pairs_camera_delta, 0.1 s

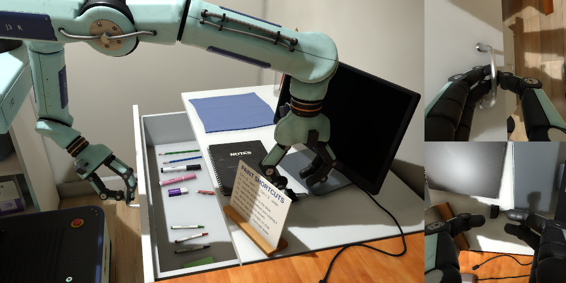R 182 91 786, 0 86 52, 96 -14 23, 37, tips 0 -30 158, 15 29 160, -15 29 160. L -242 152 1020, 68 71 17, -73 65 19, 0, tips 0 6 174, 15 -9 177, -15 -2 175. Camera 714, 0 -85 -52

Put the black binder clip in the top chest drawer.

R: position x=+0 y=+6 z=+5 grip=+1 thumb thumb_x=+0 thumb_y=+1 thumb_z=+0 index index_x=+0 index_y=+0 index_z=+0 middle middle_x=+0 middle_y=+0 middle_z=+0 | L: position x=-9 y=-2 z=-3 rotation rx=+0.0 ry=+0.6 rz=+0.3 thumb thumb_x=+0 thumb_y=-23 thumb_z=-13 index index_x=+0 index_y=+23 index_z=-12 middle middle_x=+0 middle_y=+15 middle_z=-8
